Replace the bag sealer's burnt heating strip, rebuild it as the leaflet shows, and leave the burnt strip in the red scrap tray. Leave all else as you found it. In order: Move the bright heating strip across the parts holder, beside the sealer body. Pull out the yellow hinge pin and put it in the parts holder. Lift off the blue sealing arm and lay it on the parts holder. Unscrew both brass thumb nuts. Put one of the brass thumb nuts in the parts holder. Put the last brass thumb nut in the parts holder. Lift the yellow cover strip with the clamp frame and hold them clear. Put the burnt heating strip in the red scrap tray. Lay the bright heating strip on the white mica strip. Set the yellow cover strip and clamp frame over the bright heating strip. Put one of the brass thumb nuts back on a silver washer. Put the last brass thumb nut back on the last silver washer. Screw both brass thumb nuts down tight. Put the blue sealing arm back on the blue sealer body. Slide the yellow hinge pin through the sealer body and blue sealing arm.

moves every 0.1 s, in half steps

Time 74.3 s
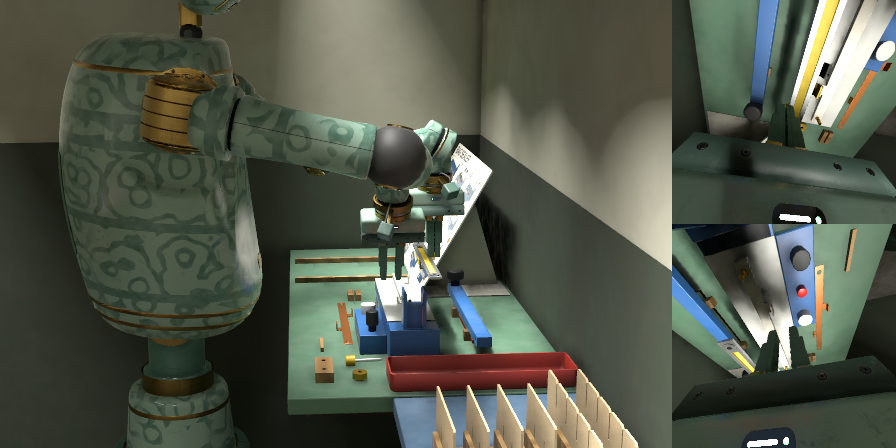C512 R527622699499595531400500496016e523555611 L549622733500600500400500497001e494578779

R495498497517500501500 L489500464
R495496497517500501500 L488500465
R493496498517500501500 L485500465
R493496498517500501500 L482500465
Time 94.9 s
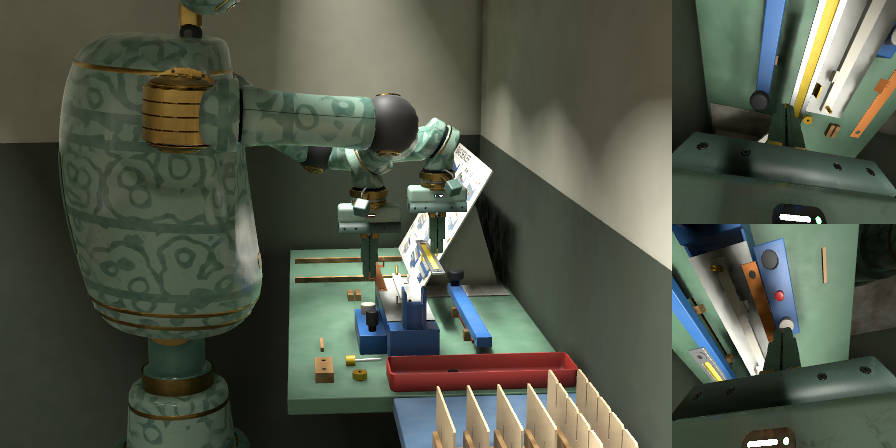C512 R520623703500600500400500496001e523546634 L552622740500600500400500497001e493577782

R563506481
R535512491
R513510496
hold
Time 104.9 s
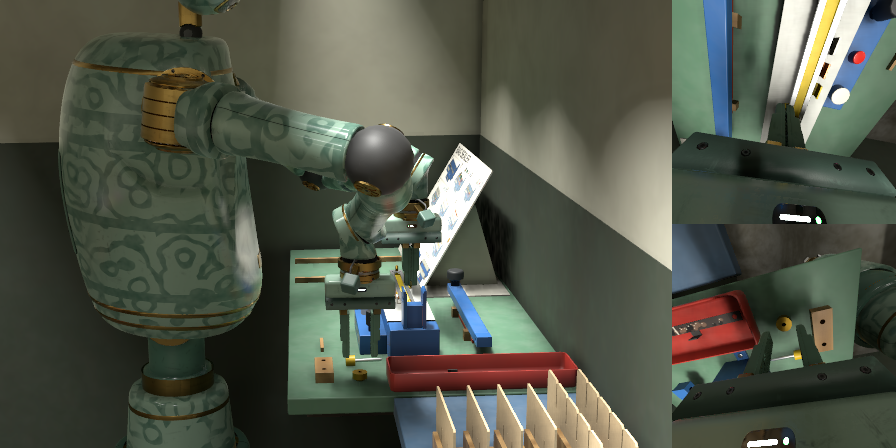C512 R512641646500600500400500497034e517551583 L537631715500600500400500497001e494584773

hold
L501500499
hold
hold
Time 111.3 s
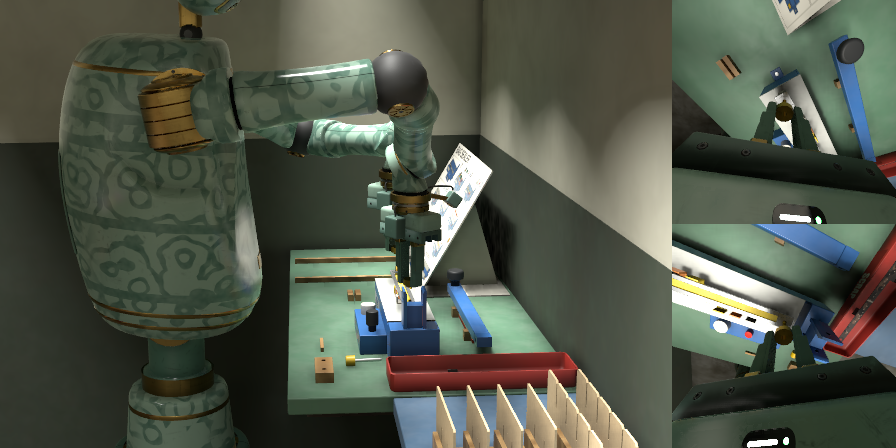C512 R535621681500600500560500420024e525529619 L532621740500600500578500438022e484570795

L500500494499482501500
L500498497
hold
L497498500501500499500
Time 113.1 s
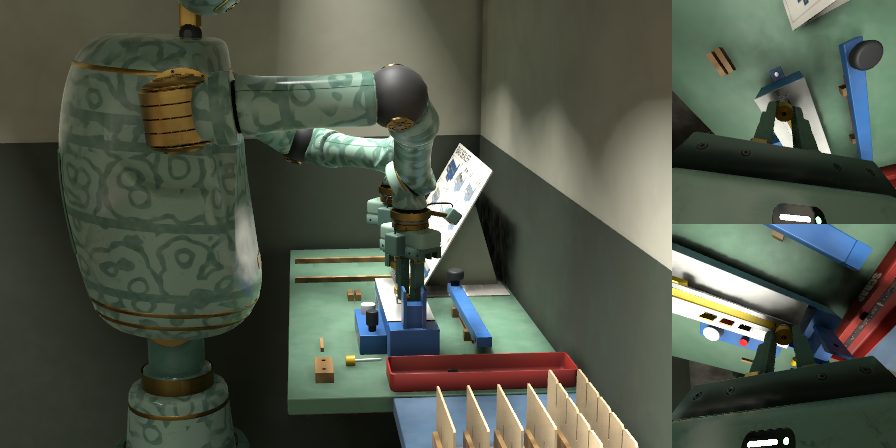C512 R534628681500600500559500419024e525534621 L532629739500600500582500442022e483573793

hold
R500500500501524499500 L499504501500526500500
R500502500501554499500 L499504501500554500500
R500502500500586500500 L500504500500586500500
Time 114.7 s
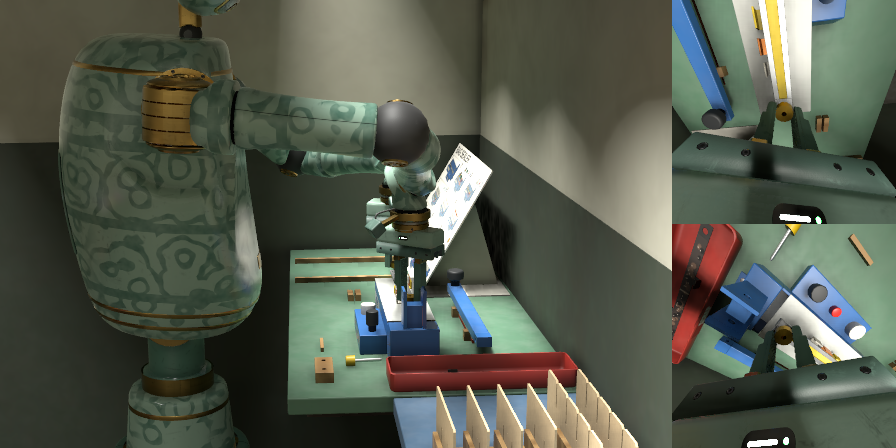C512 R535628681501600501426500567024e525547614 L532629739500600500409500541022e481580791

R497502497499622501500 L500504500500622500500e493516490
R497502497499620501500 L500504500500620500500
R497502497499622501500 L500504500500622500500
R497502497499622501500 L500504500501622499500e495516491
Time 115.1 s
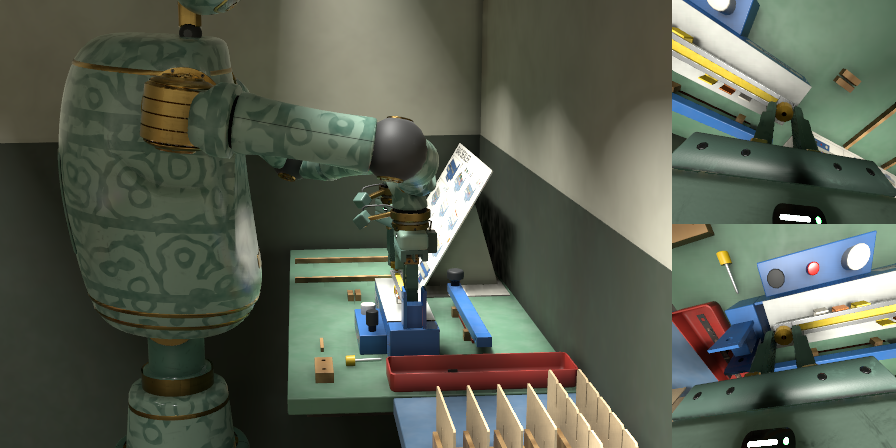C512 R535628681501600500495500600024e524552613 L532629739500600499464501593022e480582790

R499502499499620501500 L500504500500620500500
R499502499501622501500 L500504500501622501500
R497502500500622500500 L500504500500624500500e495516488
R497502500499622501500 L500504500500622500500
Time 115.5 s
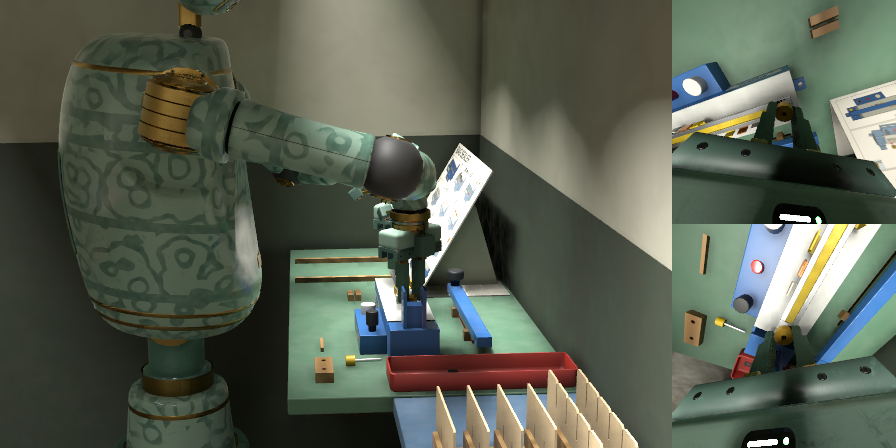C512 R535628681501600500582499557024e522559611 L532629739500600500560500580022e479585788

R497502500501616501500 L500504500500616500500
R499502501501596501500 L500504500500598500500
R500502500500572503511 L500504500500574500513e495514491
R500502500500538500500 L500504500500540500500
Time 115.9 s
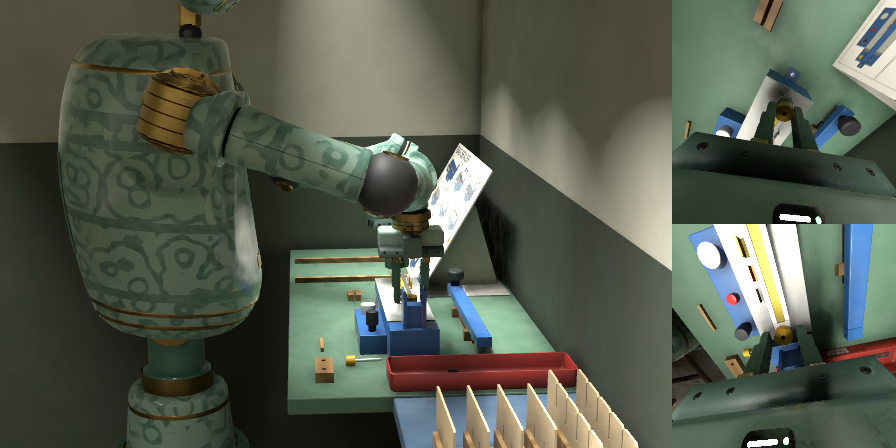C512 R535629681500600500600500497035e521564610 L532629739500600500596500529035e478587787

R499502501500514500500
hold
hold
hold
hold
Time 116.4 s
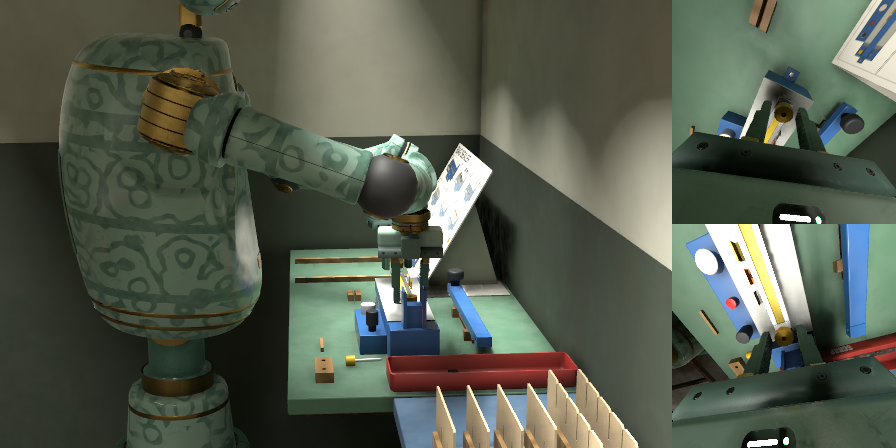C512 R535629681500600500600500495035e520565610 L532630739500600500596500527035e478587786

R500500500500474500500 L500500500500474500500
R500498500500444500500 L500500500500446500500
R500498500501414501500 L499498501500416500500
R499500499501394501500 L499498501501392499500e503490506
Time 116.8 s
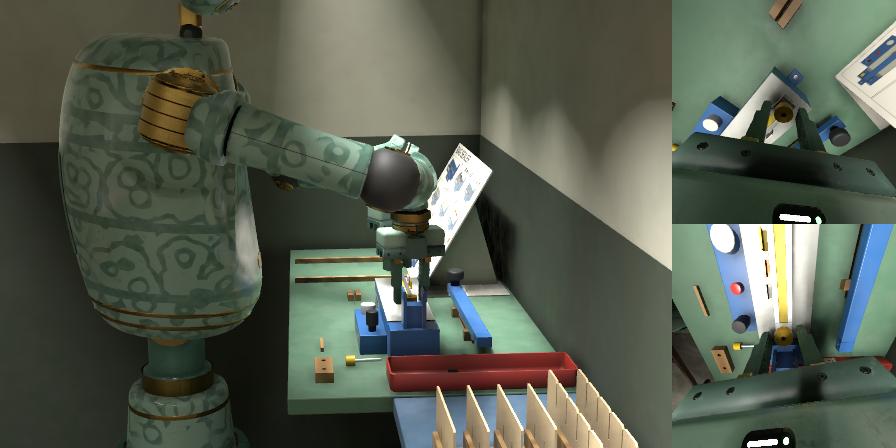C512 R535629681500600500595500532035e522562611 L532630739500600500580500559035e478586787

R499500499500382500500 L500498500501380499500
R497498500500380500500 L499500499500382500500
R499498501501380501500 L499500501500380500500
R500498500503380500500 L500498500499380499500e503492506
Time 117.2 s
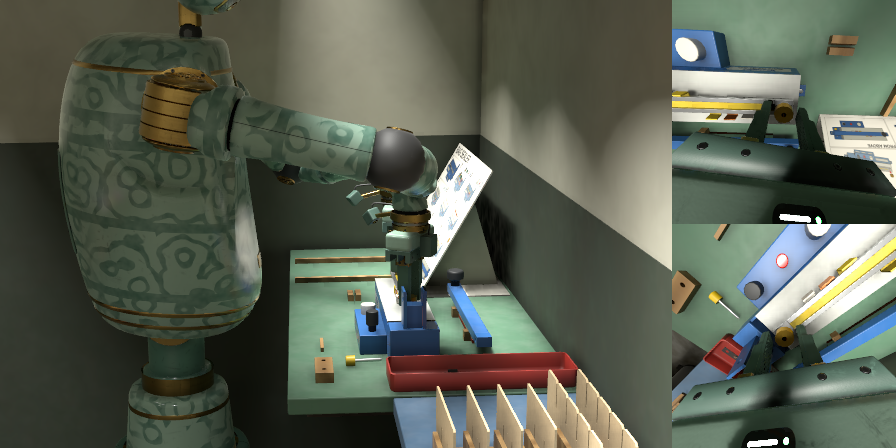C512 R535629681500600500535500594035e523555612 L532630740500600500504500600035e479583789

R500498500501380499500 L500498500499380499500
R500498500500380500500 L499498499500380500500
R500498500500380500500 L499498499500380500500
R500500500501380501500 L499500499500380500500e503494503
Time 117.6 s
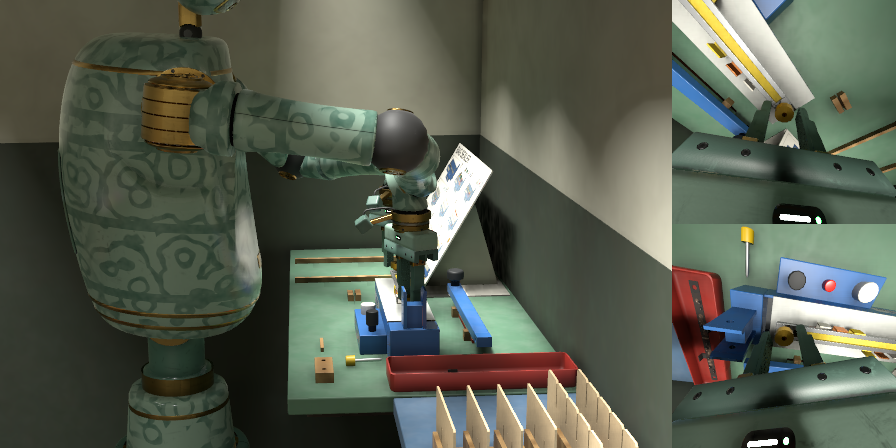C512 R535629681500600500449500586035e525549614 L532630739500600500425500566035e480581790

R497500500501378501500 L499500501501378499500
R497498500501380499500 L499500501500378500500
R499498499501380499500 L500498500500380500500
R500498500500380500500 L500498500500380500500
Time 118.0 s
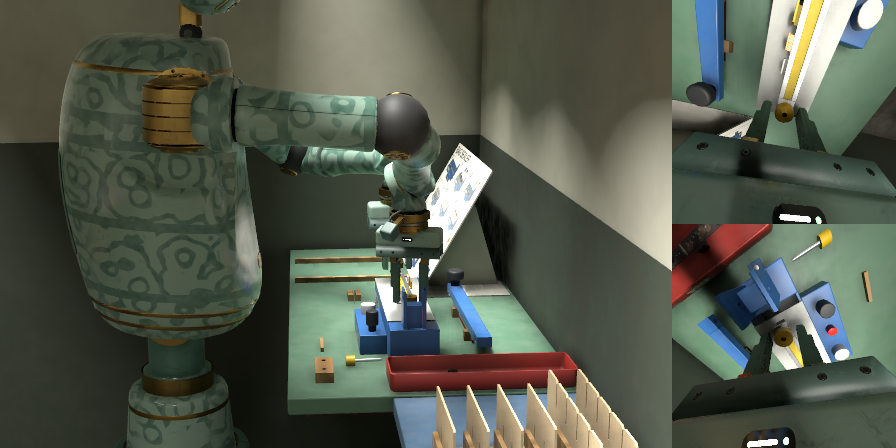C512 R534629681501600500401500513035e525544616 L532630740500600500402500482035e481579791

R500498500500380500500 L499500499500378500500e503494503
R500500500501380501500 L497500500499380499500
R500498500501380501500 L499498499499382499500
R500498500500378500500 L500498500500378500500
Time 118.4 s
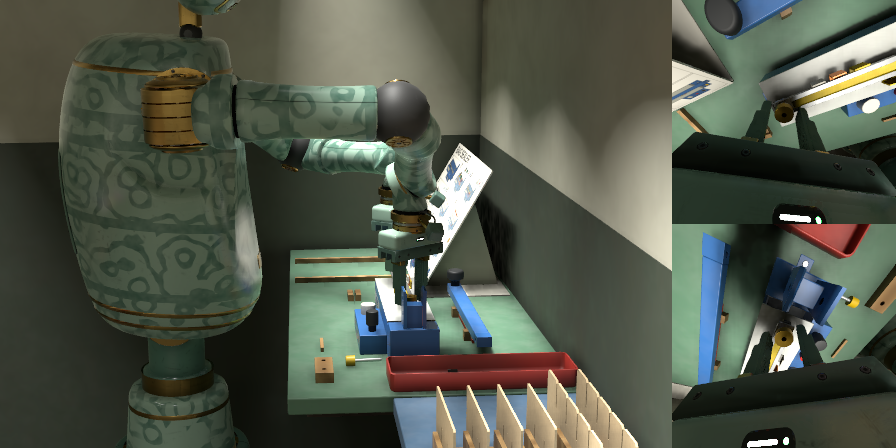C512 R535629681500600501428500430035e525539618 L532630739500600500453500412035e482577792

R499500499500380500500 L499500501500380500500e501494501
R497500500500382500500 L500498500499380499500
R497498500500382500500 L499498499499382499500
R500498500500384500500 L497498500500384500500
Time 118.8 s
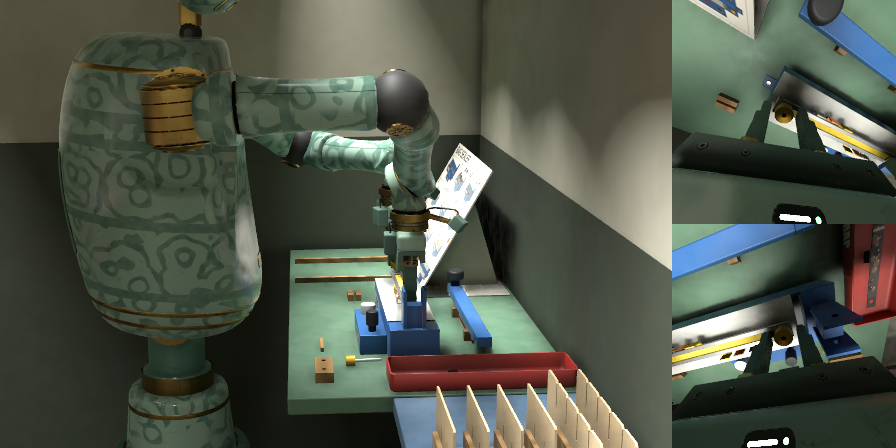C512 R534629681500600500498500400035e525536620 L532630740500600500530500405035e482575793

R500500500500404500500 L499500499500406500500
R500498500500428500481 L500500500500430500481
R499498499500464500500 L500498500500462500500
R499498499500488500500
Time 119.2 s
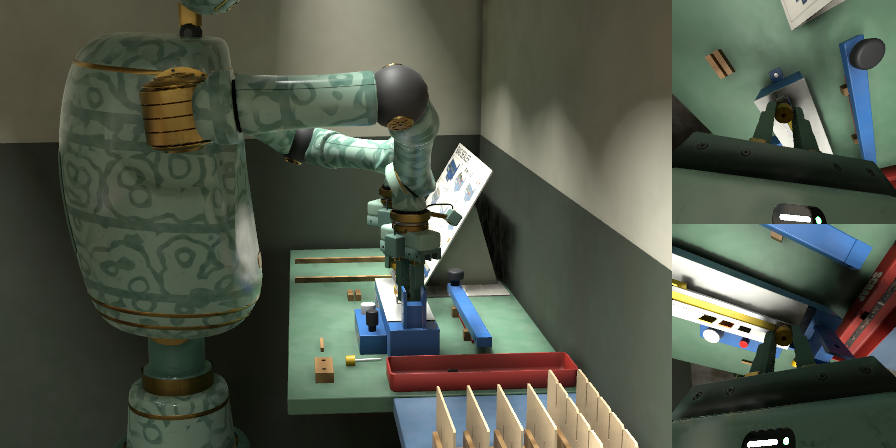C512 R535629681500600500559500419024e525534621 L532630739500600500581500442024e483573793

hold
L497498500500500500492
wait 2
R499498499500526500500 L499498499500526500500
R499498499500556500500 L499498499500556500500e496510498
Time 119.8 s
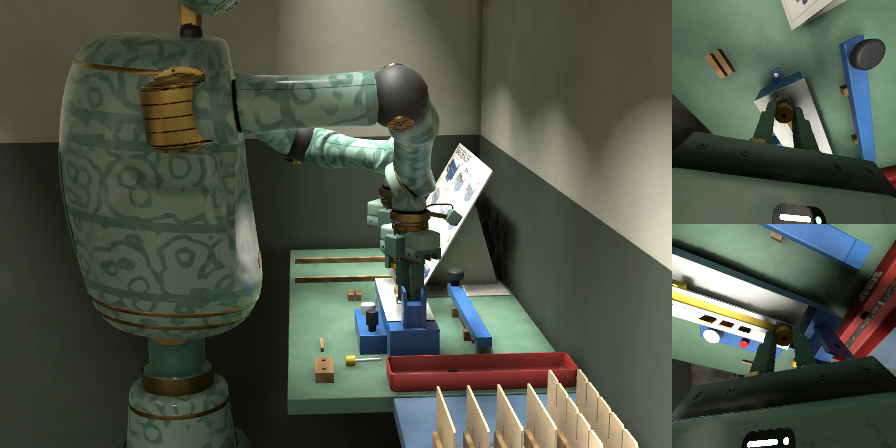C512 R535629681500600500553500415024e525534621 L532630739500600500577500437023e483573793

R499500499500584500500 L499498499500586500500
R499500499500606500500 L499498501500608500500
R499500499500618500500 L499498501500618500500
R499500499499622501500 L499498501501620501500e496512496
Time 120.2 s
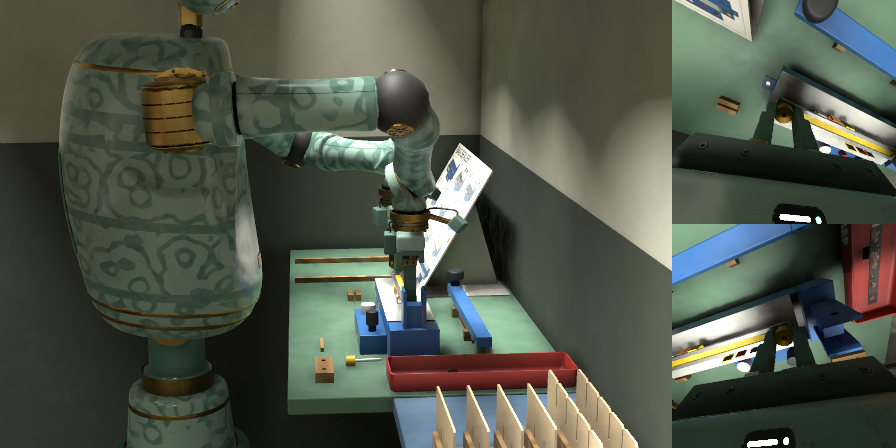C512 R535629681500600500483500401024e525537620 L532630739500600500514500401023e482575793

R499500499499622501500 L499498501501622501500
R500500497500620500500 L499498501501620501500
R500500497499622499500 L499498501501620501500
R500500497497620500500e499524487 L499498501501618501500
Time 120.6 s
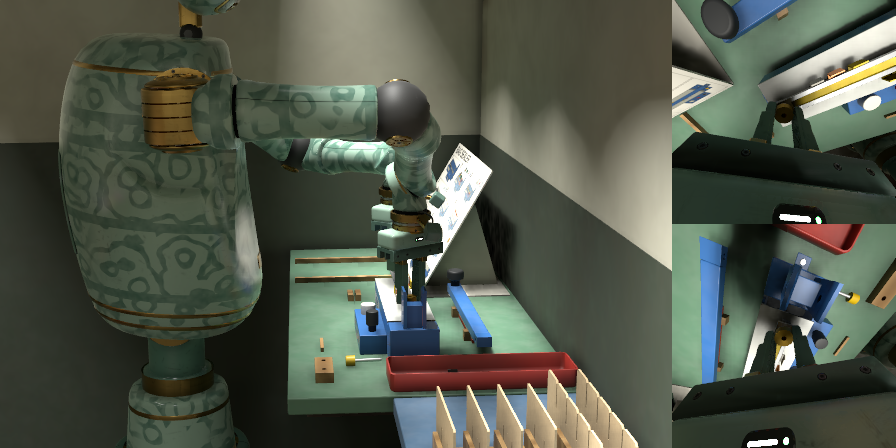C512 R535629681500600501412500452024e525540618 L532630739500600500432500427023e481577792

R500500497499620501500 L499498501501622501500
R499500499500618500500 L499498501501620501500e495512494
R499500501499620499500 L499498501500620500500
R500500500499622499504 L500498500500622500500
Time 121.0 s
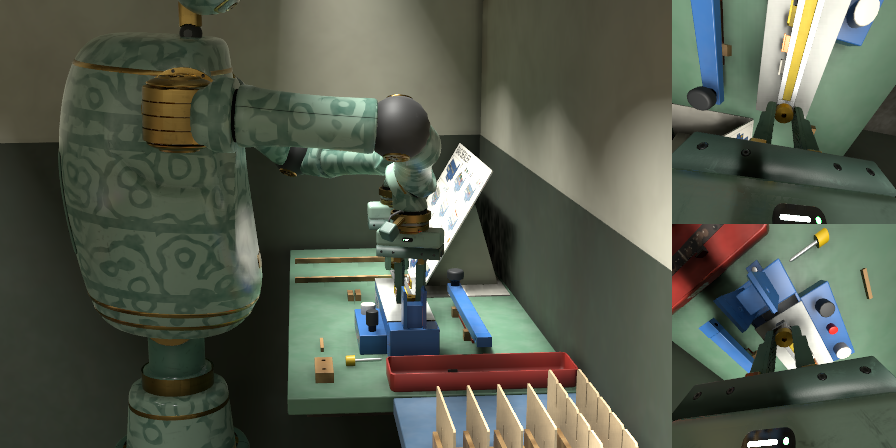C512 R535629681500600500408500539023e525545615 L532630739500600500400500509023e480580791

R500500500499620499500 L500500500501620501500
R501500501500622500500 L500500500501622501500e496512493
R501500501500618500500 L500500500500618500500
R503500500499618499500 L500500500500620500500
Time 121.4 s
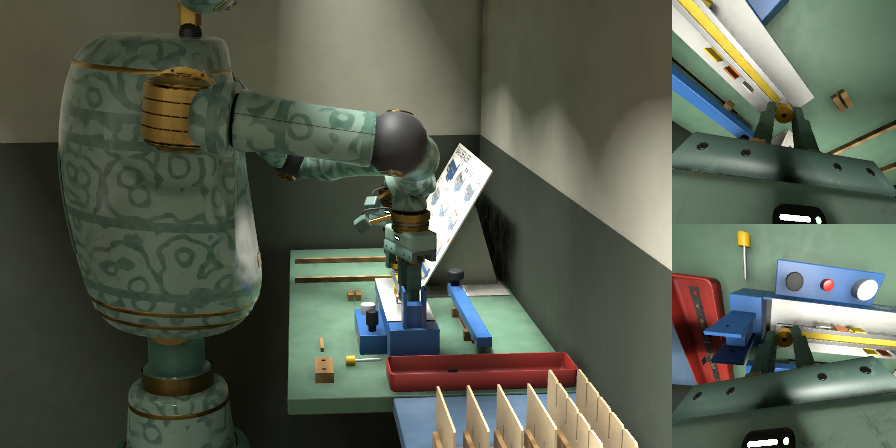C512 R534629681500600500473500596023e524551613 L532630739500600500444500583023e480582790

R503500500499620499500 L500500500500620500500e496514493
R501500499499622499500 L500500500500622500500
R503500497499622499500 L500500500500620500500
R503500497499622501500 L500500500500622500500e496512493
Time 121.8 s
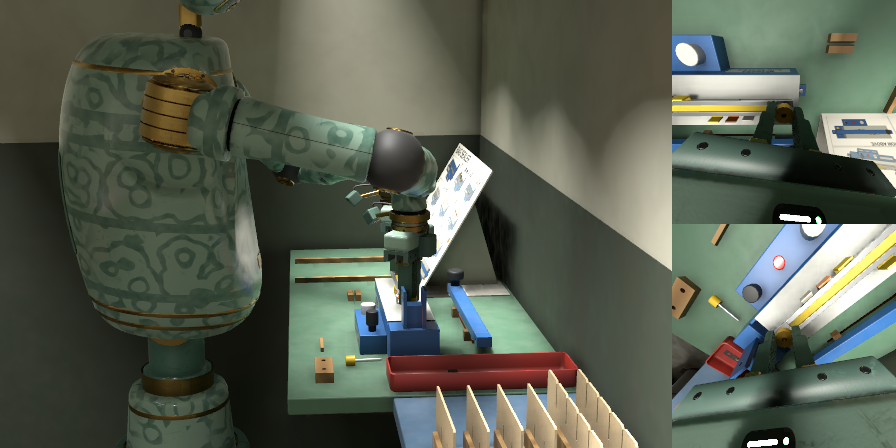C512 R534629681500600501558499581023e523557611 L532630739500600500530500595023e479584788

R503500497499622501500 L500500500501622501500
R502500496497616500500 L500500500501616501500
R502500496497596500500 L500500500500596500500e495512491
R502500496497570500513 L500500500500570500512
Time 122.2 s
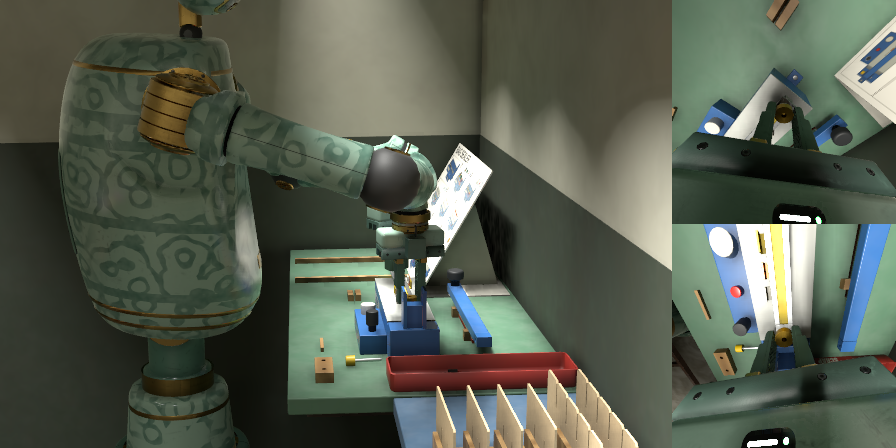C512 R535629681500600501599500512023e521564611 L532630740500600500591500542023e478587787

R502500496500538500500 L500500500500538500500
hold
hold
R499500501499500501500
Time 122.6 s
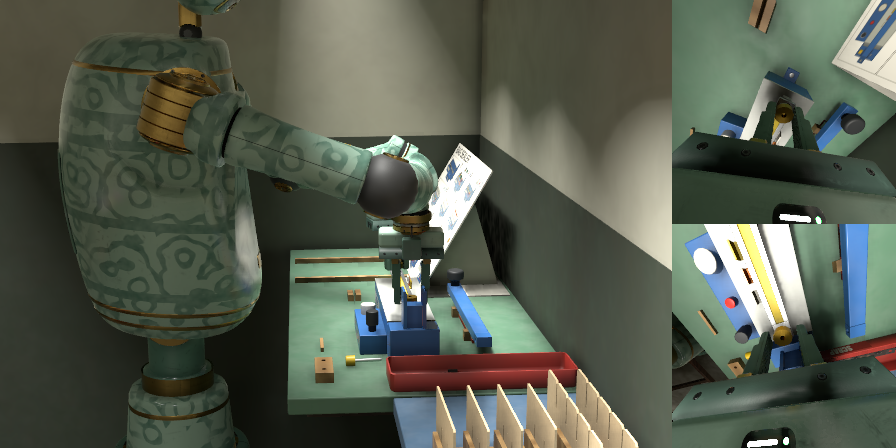C512 R535629681500600501600500495036e521565610 L532630740500600500597500526023e478587786

hold
hold
R497498500
hold
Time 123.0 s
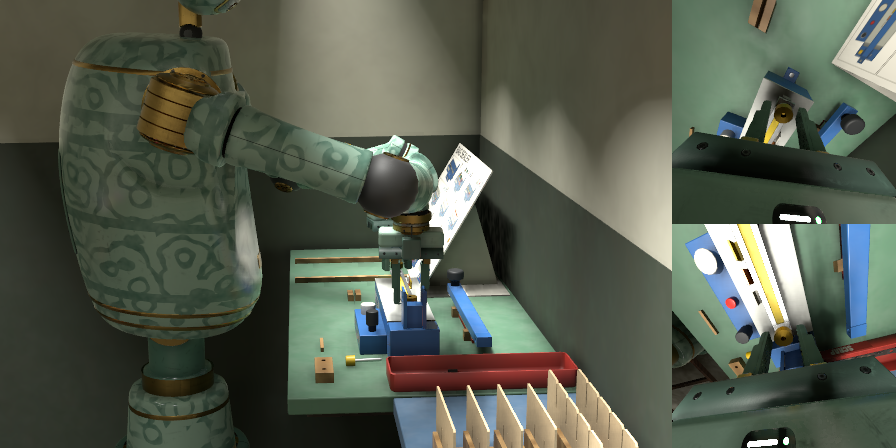C512 R535629681500600500600500495036e521565610 L532630740500600500596500526035e478587786

hold
hold
R500500500500474500500 L500498500500474500500
R500500500500444500500 L500498500500444500500
R500498500501414499500 L500498500500414500500
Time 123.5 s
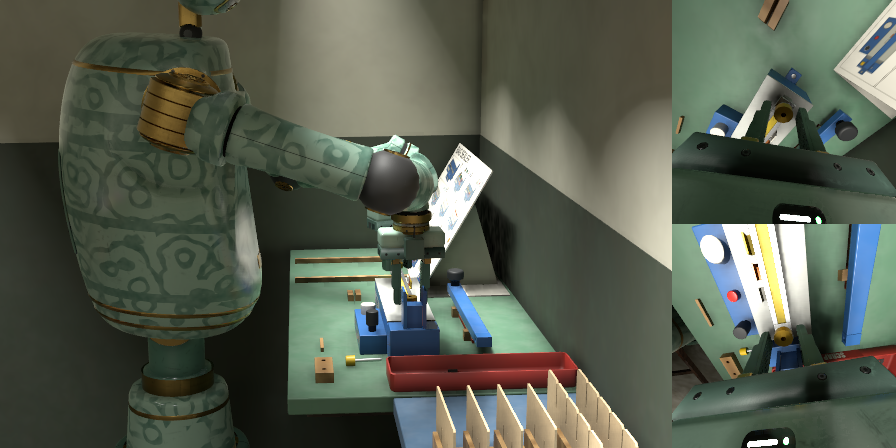C512 R535629681500600500599500515036e521563611 L532630739500600500589500545035e478586787

R499498499501394499500 L499498501500394500500e503492506
R499498499500382500500 L497500500500384500500
R499498501500378500500 L499500499501380499500
R500498500500380500500 L500498500501380499500
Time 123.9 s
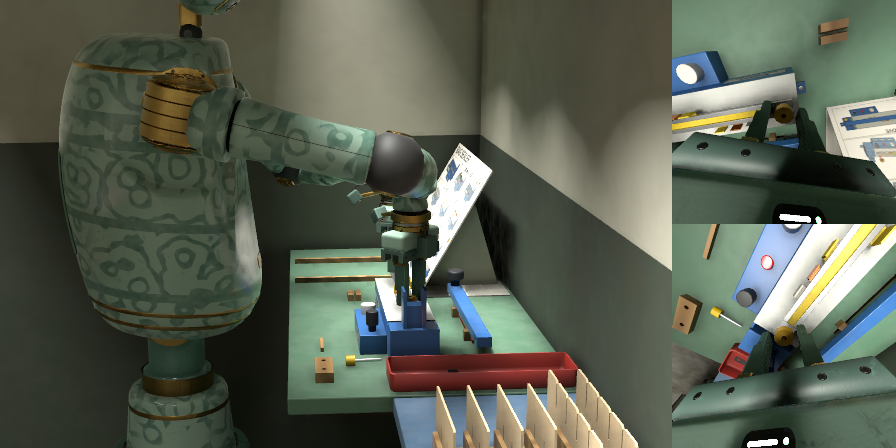C512 R535629681500600500554500584036e523556612 L532630739500600500526500596035e479584788

R499500499501382501500 L500498500499380499500e501492504
R497500500501382501500 L500498500499380499500
R499498501500378500500 L497500500500378500500
R500498500500378500500 L497500500500378500500
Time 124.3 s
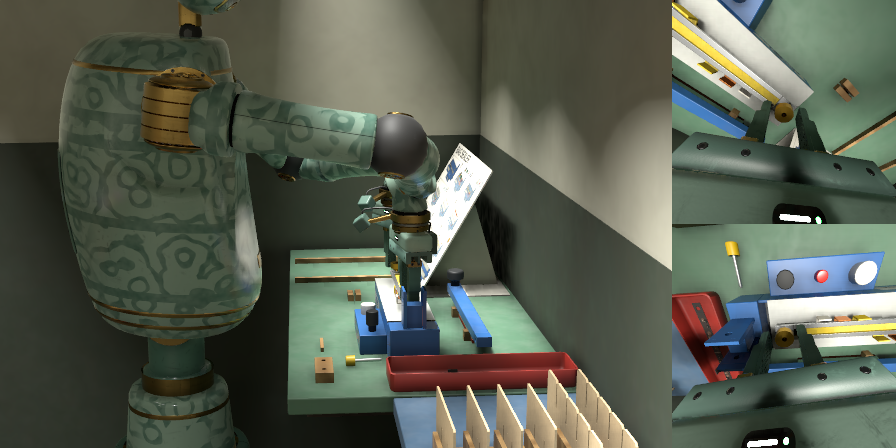C512 R535629681500600500469500595036e524550614 L532630740500600500441500581035e480581790

R500498500500380500500 L499498499500380500500e504494504
R499498499501380501500 L500498500500380500500
R499498499501380501500 L500498500500378500500
R500498500501380501500 L500498500500378500500
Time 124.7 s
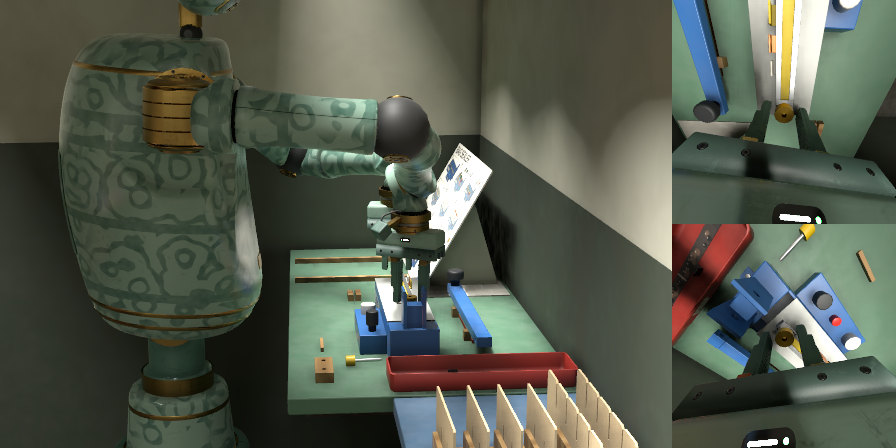C512 R535629681500600500406500535036e525545615 L532630739500600500400500504035e481579791

R499500501500378500500 L500498500500380500500e503492503
R500498500501380499500 L497500500500380500500
R499498499501380501500 L497500500500380500500
R499500499501380501500 L499498499500380500500
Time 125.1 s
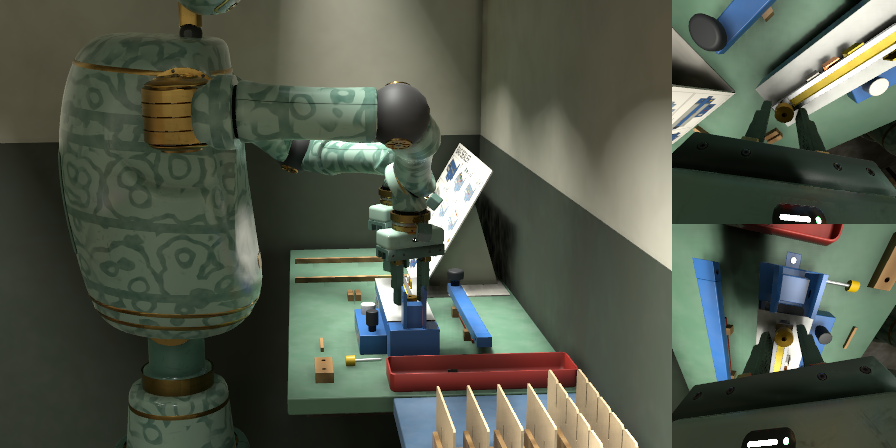C512 R535629681500600500415500448036e525540618 L531630740500600500435500424035e481577792

R499500501500380500500 L500498500500380500500e503494503
R499498501500380500500 L499500501500380500500
R499498499500378500500 L500500500499378499500
R499498499500382500500 L500498500500382497500
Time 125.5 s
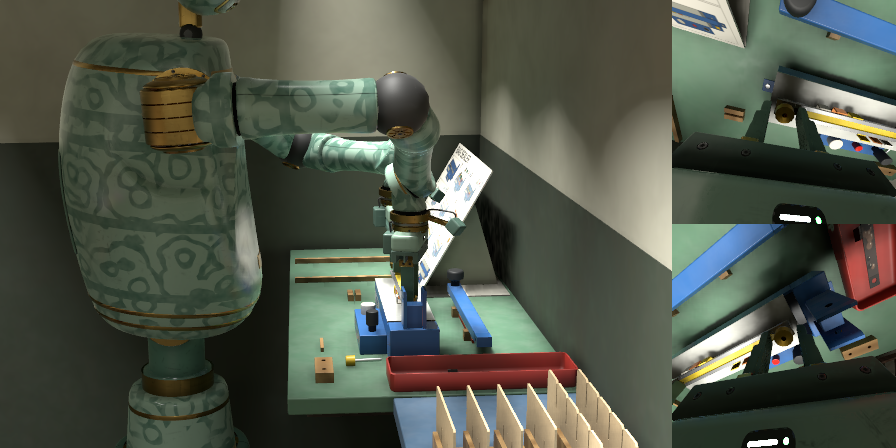C512 R535629681500600500487500401036e525537620 L532630740500600500519500402035e482575793

R499500499500384500500 L499498499500384500500
R500500500500404500500 L499498499500404500500
R500498500500430500481 L500500500500430500481e500500500
R500498500500462500500 L499500499500462500500
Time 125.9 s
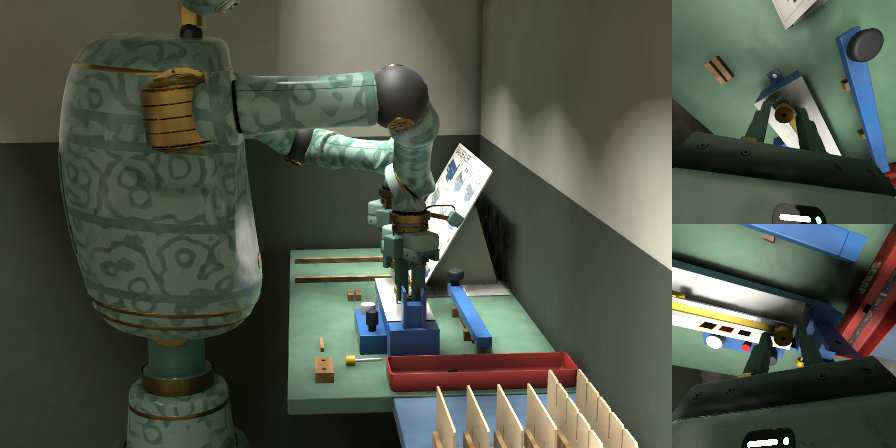C512 R535629681501600500550500414036e525534621 L532630740500600500575500433035e483574793

R499500501500486500500 L497498500500486500500
hold
L499498499500500500491
R499500499500500500492
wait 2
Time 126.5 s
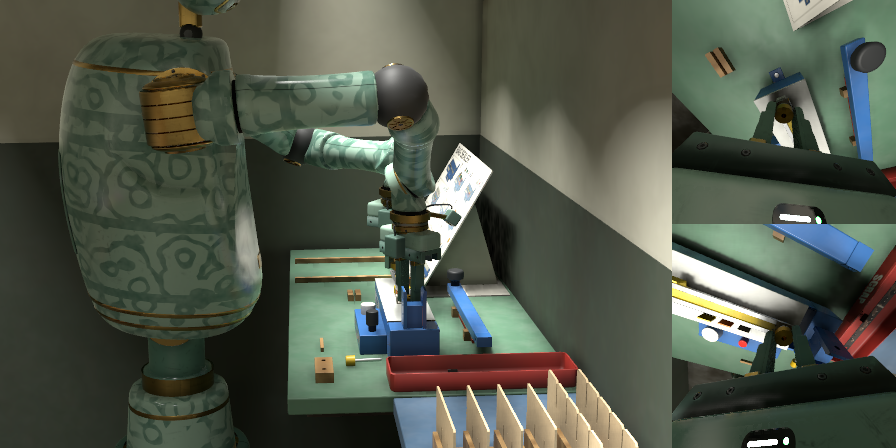C512 R535629681500600500560500420024e525534621 L532630740500600500582500443024e483574793

R499500499500526500500 L497498500500528500500
R499500499500556500500 L497498500500556500500
R499500499500586500500 L497500500500584500500
R499500499500608500500 L497500500500608500500
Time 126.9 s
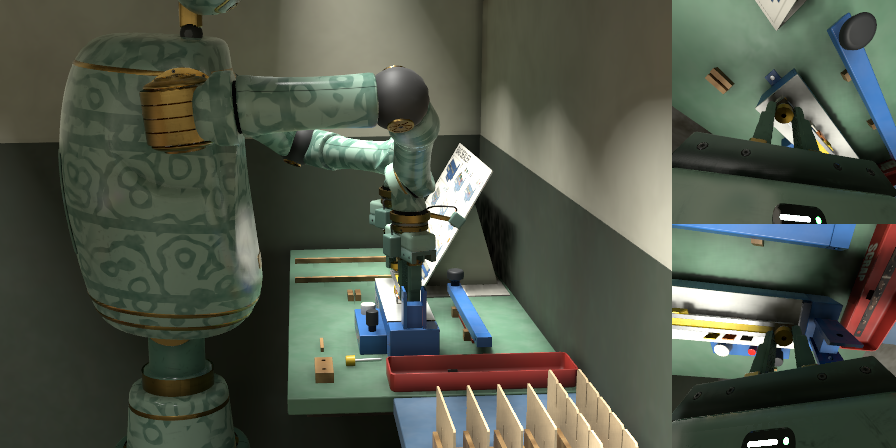C512 R535629681500600500527500404024e525535621 L532630740500600500556500417024e483575793

R500500497499620501500 L497500500500622500500e495512497
R500500497499620501500 L497500500501622501500
R500500497500620500500 L497500500501620501500
R500500497499622499500 L497500500501620501500
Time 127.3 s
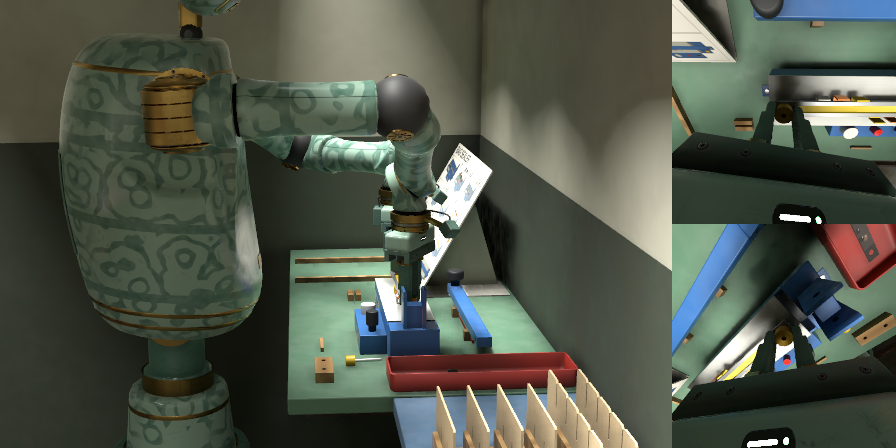C512 R535629681500600500452500412024e525538619 L532630739501600500481500402024e482576792

R500500497499622499500 L499500501501622501500e495512494
R500500497500620500500 L499500501501622501500
R500500497500622500500 L499500501501622501500
R500500497499620501500e499528487 L499500501501620501500
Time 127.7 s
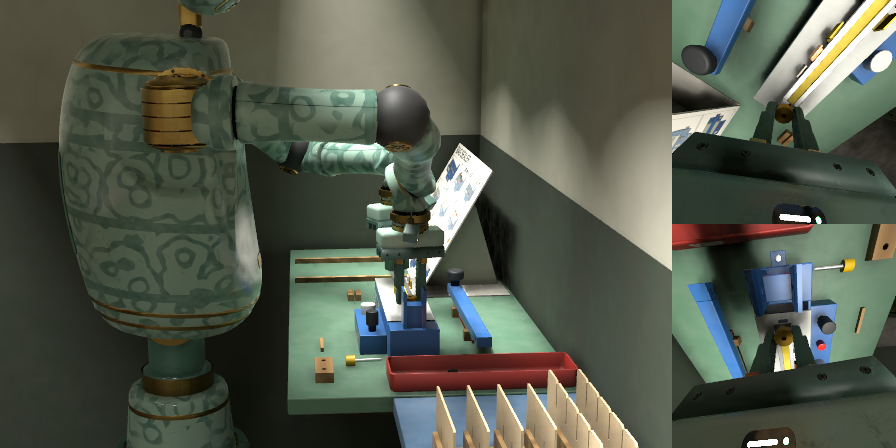C512 R535629681500600501400500494024e525542617 L532630739500600499407500464024e481578791

R500500497499622501500 L499500501501622501500
R500500497499622501500 L499500501503620500500e496514493
R500500497500624500500 L500500503503622500500
R500500497500620500500 L500500503500620500500
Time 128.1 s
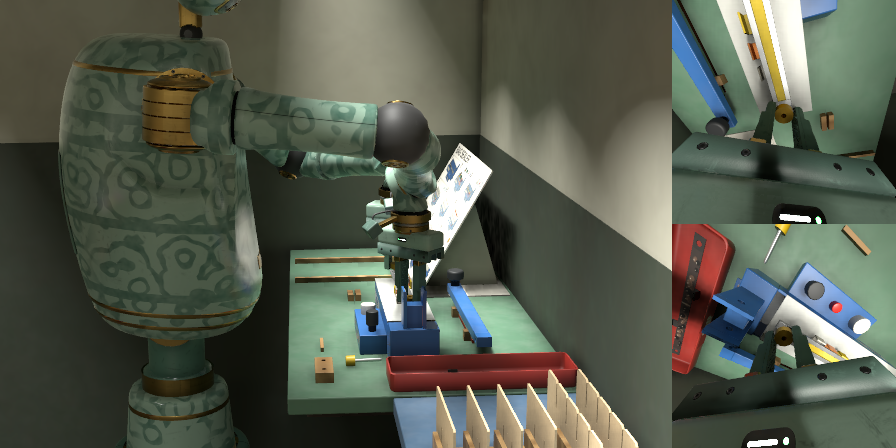C512 R535629681500600501433500575024e525548614 L532630739500600500414500551024e480581790

R499500499499622501500 L501500501501620501500
R499500499499622501500 L501500501501620501500e495512491
R499500499499622501500 L501500501500622500500
R499500499499620501500 L501500501500620500500
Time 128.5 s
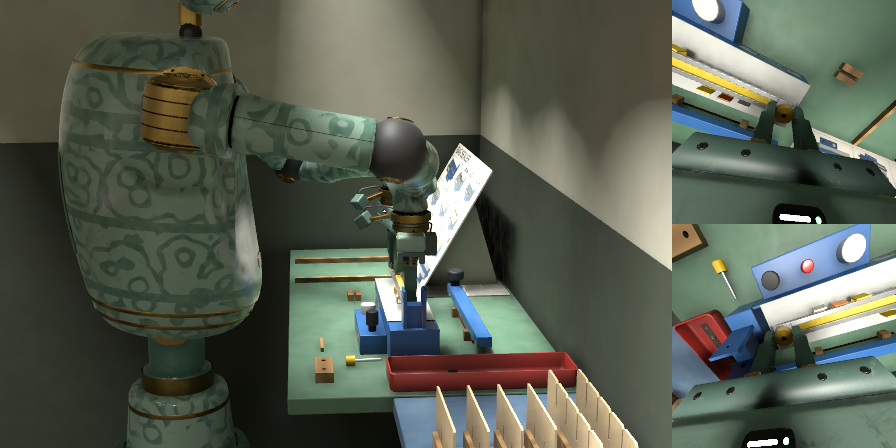C512 R535629681500600501517499599024e524553612 L532630739500600500486500599024e479583789

R499500499497622500500 L501500501500620500500
R499500499499620501500 L500500500500620500500e495516491
R499500499500618500500 L501500499500620500500
R499500499500614500500 L501500499500614500500
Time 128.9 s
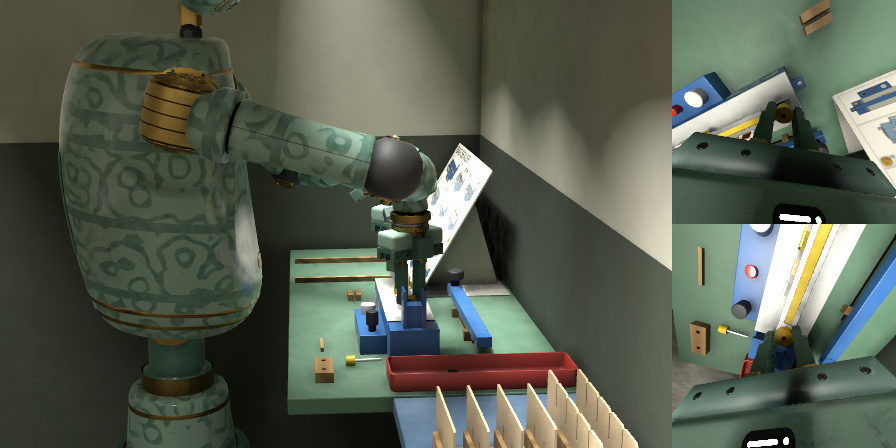C512 R535629681500600500588499548024e522560611 L532630740500600500569500572024e479585788

R499500499500596500500 L501500499500594500500
R500500500500570500512 L501500499500570500511
R500500500500538500500 L500500500500540500500
R500500500500512500500
